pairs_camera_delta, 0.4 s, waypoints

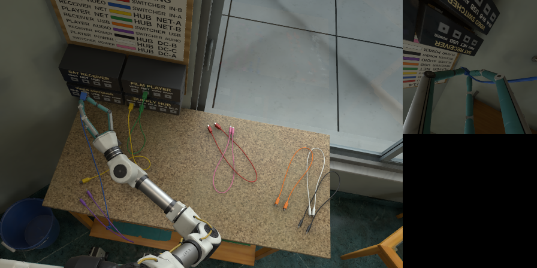R -422 -110 1211, -54 -82 17, -82 47 -33, 12, tips 0 -22 199, 7 2 200, -7 3 200. Base. Camera 1419, 8 -44 -89

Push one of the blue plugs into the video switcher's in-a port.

position x=-66 y=+33 z=+86 rotation rx=-5.3 ry=+4.2 rz=-3.0 grip=-1 index index_x=-13 index_y=-1 index_z=-4 middle middle_x=+14 middle_y=-2 middle_z=-5 | base forward=+0 left=+0 turn_left=+0.0
